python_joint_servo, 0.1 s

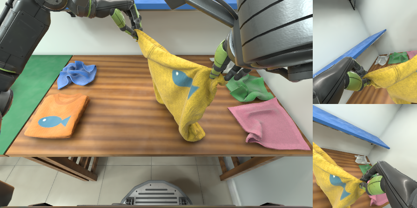R joints 145 35 -97 136 -84 102 -50, 344 -137 295, 27 2 -96, 79 -57 22, 0, tips 17 38 125, 22 52 126, 8 51 126, -13 47 121, -28 49 109. L joints 80 39 -49 98 87 -62 11, 535 57 296, 14 -45 -88, -64 64 -43, 0, tips 15 -39 125, 22 -52 126, 6 -48 125, -12 -47 122, -28 -87 110. Torso joints 306. Base. Head 0 52. Camera 97 0 488, 62 0 -78, 0 -100 0
right.servo_j([2.536, 0.606, -1.700, 2.371, -1.469, 1.785, -0.869])
right.gripper.move(0.000)
right.move_thumb(0.017, 0.038, 0.125)
right.move_index(0.022, 0.052, 0.126)
right.move_middle(0.008, 0.051, 0.126)
right.move_ring(-0.013, 0.047, 0.121)
right.move_little(-0.028, 0.049, 0.109)
left.servo_j([1.396, 0.674, -0.853, 1.703, 1.527, -1.076, 0.192])
left.gripper.move(0.000)
left.move_thumb(0.015, -0.039, 0.125)
left.move_index(0.022, -0.052, 0.126)
left.move_middle(0.006, -0.048, 0.125)
left.move_ring(-0.012, -0.047, 0.122)
left.move_little(-0.028, -0.087, 0.110)
torso.move(0.306)
base.move(0.000, 0.000, 0.000)
head.move(-0.001, 0.899)

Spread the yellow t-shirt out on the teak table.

right.servo_j([2.483, 0.504, -1.702, 2.353, -1.460, 1.749, -0.766])
right.move_thumb(0.021, 0.081, 0.100)
right.move_index(0.018, 0.026, 0.113)
right.move_middle(0.005, 0.038, 0.119)
right.move_little(-0.027, 0.049, 0.109)
left.servo_j([1.331, 0.740, -0.829, 1.723, 1.570, -1.064, 0.112])
left.move_thumb(0.021, -0.081, 0.100)
left.move_index(0.018, -0.025, 0.112)
left.move_middle(0.006, -0.037, 0.119)
left.move_little(-0.028, -0.088, 0.109)
head.move(0.001, 0.899)
